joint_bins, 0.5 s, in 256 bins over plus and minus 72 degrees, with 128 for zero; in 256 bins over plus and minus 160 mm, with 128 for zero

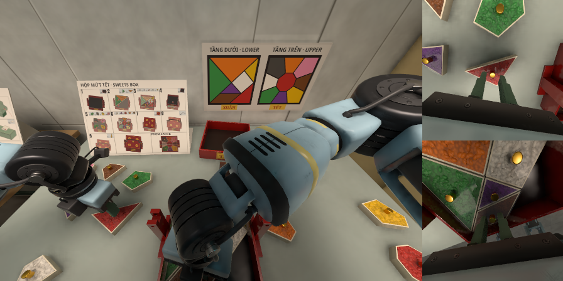R joints 133 6 -103 126 -80 68 -51, 262 27 48, -15 5 -99, -24 -97 -1, 23. L joints 135 66 -106 134 -89 84 53, 378 275 63, 0 0 -100, -25 -97 0, 28. Torso joints 342. Base. Head 0 41. Camera 219 0 450, 75 0 -66, 0 -100 0

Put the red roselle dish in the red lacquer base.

128 128 128 128 128 128 128 52 123 128 126 128 122 124 129 65 128 128 128 128 128 128
